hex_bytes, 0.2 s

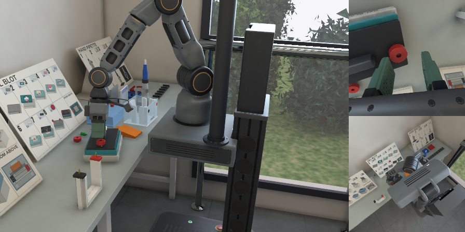R -240 499 1072, -3 96 -29, 9 -29 -95, 46. Base. Camera 605, 1 37 93, 100 -4 0

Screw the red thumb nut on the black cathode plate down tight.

80A8087F882E82F4CE83F800800800
